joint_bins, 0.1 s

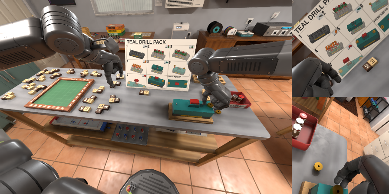R joints 127 15 -124 89 108 -102 159, 490 -157 57, 0 0 -100, -15 -99 0, 30, tips 15 24 124, 24 68 125, 7 69 125, -10 42 57, -22 41 51. L joints 150 67 -116 127 88 -77 59, 421 262 171, 0 0 -100, -100 0 0, 39, tips 15 -9 124, 15 -83 125, 7 -43 74, -10 -40 66, -22 -39 60. Torso joints 214. Base. Head 18 40. Camera 133 28 419, 64 24 -73, 31 -95 -4

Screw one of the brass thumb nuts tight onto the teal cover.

134 134 126 145 112 142 104 89 128 128 128 128 127 128 128 127 128 128 128 129 128 128 129 128 128 128 128 128 128 128 104 128 128 128 128 128 128 128 128 128 128 128 128 128 128 128 128 128 128 128 128 128
